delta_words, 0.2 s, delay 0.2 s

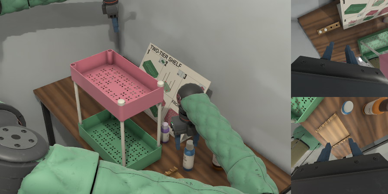R 146 932 970, 0 100 0, 97 0 25, 55. L -133 789 1590, 13 99 1, 8 0 -100, 36. Base. Camera 1879, 0 60 80, 100 0 0

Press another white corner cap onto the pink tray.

R right 0 L left 6 down 78 away 69 ccw 7 tipright 1
